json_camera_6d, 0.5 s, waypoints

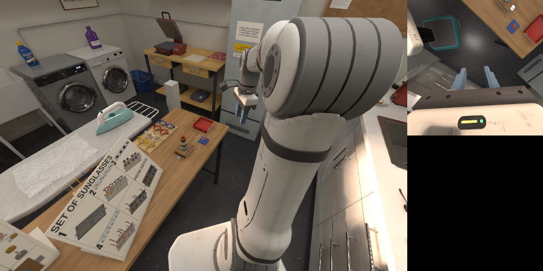R 154 -76 658, -1 72 70, -21 -68 70, 40. Base. Head -14 44. Camera 1635, 1 -71 -70
{"arm": {"position": [0.154, -0.076, 0.658], "rotation": [-0.977, 0.143, -0.159, -0.214, -0.683, 0.698], "gripper": 0.040}, "base": [0.000, 0.000, 0.000], "head": [-0.242, 0.774]}

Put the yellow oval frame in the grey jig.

{"arm": {"position": [0.164, -0.074, 0.652], "rotation": [-0.977, 0.138, -0.163, -0.213, -0.689, 0.693], "gripper": 0.040}, "base": [0.085, 0.009, 0.399], "head": [-0.244, 0.774]}
